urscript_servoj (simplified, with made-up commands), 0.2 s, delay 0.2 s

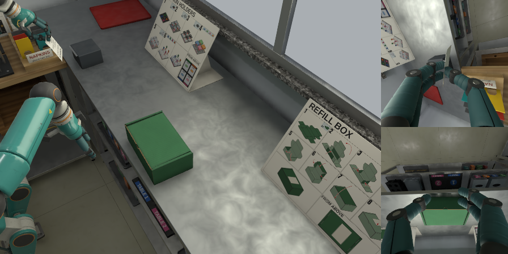R joints 76 104 -34 131 99 -84 -36, 418 -315 177, 24 0 -97, -1 100 0, 53, tips 0 -36 146, 12 34 147, -12 34 147. L joints 147 104 -105 133 87 -72 39, 477 298 225, 50 -1 -87, -81 34 -47, 0, tips 0 7 145, 12 -6 146, -12 -7 146. Torso joints 389. Base. Camera 332 -1047 948, 37 59 -72, 85 -53 0
right: servoj([1.3322, 1.8114, -0.5850, 2.2904, 1.7287, -1.4693, -0.6365])
right: rq_move(148)
right: set_thumb([0.000, -0.036, 0.146])
right: set_index([0.012, 0.034, 0.147])
right: set_middle([-0.012, 0.034, 0.147])
left: servoj([2.5596, 1.8104, -1.8288, 2.3138, 1.5135, -1.2526, 0.6892])
left: rq_move(255)
left: set_thumb([0.000, 0.007, 0.145])
left: set_index([0.012, -0.006, 0.146])
left: set_middle([-0.012, -0.007, 0.146])
set_torso([0.389])
set_base([0.000, 0.000, 0.0000])

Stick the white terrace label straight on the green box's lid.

right: servoj([1.3305, 1.8151, -0.5850, 2.2910, 1.7302, -1.4658, -0.6384])
right: rq_move(147)
right: set_thumb([0.000, -0.036, 0.145])
right: set_index([0.012, 0.035, 0.147])
left: servoj([2.5606, 1.8096, -1.8281, 2.3149, 1.5137, -1.2541, 0.6911])
left: set_thumb([0.000, -0.002, 0.141])
left: set_index([0.012, 0.003, 0.142])
left: set_middle([-0.012, -0.001, 0.143])
set_base([0.015, -0.066, 0.0007])
